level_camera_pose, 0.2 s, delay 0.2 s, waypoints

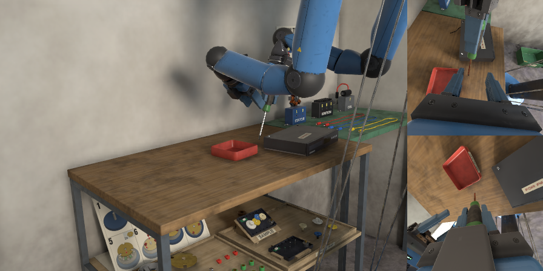R 222 221 1395, -27 94 -21, 86 33 38, 30. L 163 221 1329, 55 71 44, 63 0 -78, 50. Base. Camera 427, -1 24 97, 100 4 0
R556555599473594479586533538030 L541555582555571544563500422050 B500500500

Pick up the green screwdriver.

R557551605495600499600505505000 L541555582555571545564500423050
